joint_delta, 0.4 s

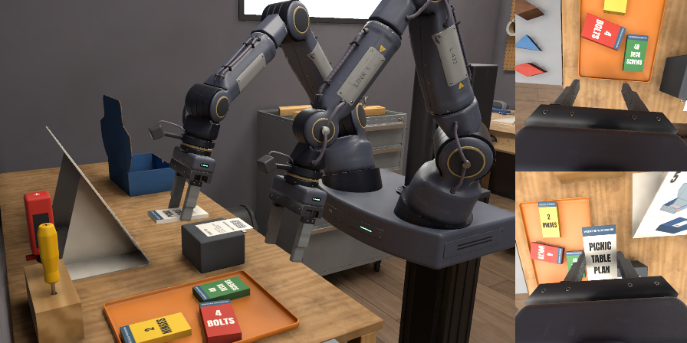R joints -32 50 -16 80 -17 43 28, 590 -35 161, 29 1 -96, 4 -100 0, 57. L joints -41 34 -38 116 -6 23 14, 458 155 130, 27 1 -96, 1 -100 0, 79. Torso joints 584. Base. Camera 886 851 494, -45 -85 -26, -88 47 1

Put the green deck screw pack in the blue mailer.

R487348445750452378509489 L554684591281566604530501 B500500500
